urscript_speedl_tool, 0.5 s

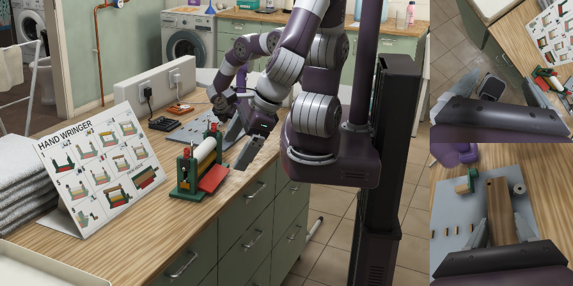R 76 797 2039, 32 74 59, 88 -1 -47, 55. L 47 476 1046, -42 89 16, -18 -25 95, 94. Base. Camera 836, 0 40 92, 100 0 0

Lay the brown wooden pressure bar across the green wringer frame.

speedl(in_tool([0.055, -0.001, -0.062, 0.01, 0.00, -0.02]), a=5) # right
rq_move(132) # right
speedl(in_tool([0.000, 0.001, 0.000, 0.00, 0.00, 0.00]), a=5) # left
rq_move(0) # left
set_base([0.000, 0.000, 0.000])
